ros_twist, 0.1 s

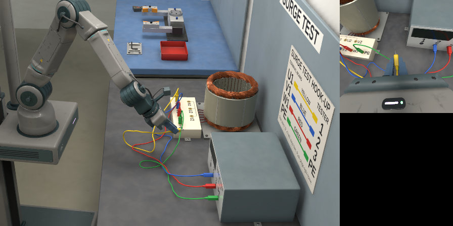R 611 -128 136, 64 26 -73, 38 -93 0, 12. Base. Camera 676 -1637 1115, -5 85 -52, 100 8 5

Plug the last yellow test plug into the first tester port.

twist: {linear: {x: 0.149, y: -0.191, z: -0.135}, angular: {x: 0.04, y: -0.03, z: -0.56}}
gripper: {position: 0.000}
cmd_vel: {linear: {x: 0.000, y: 0.000}, angular: {z: 0.00}}
